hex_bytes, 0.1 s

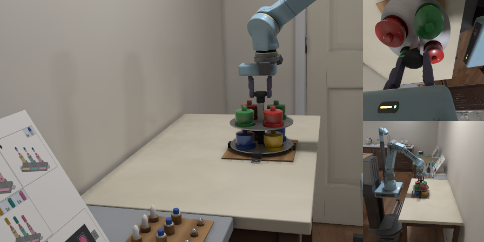R 232 255 1308, 1 100 0, 95 -1 -32, 38. Base. Camera 1287, -1 24 97, 100 6 0

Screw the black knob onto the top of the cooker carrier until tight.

7F07F98007FD7FC93A9AA800800800
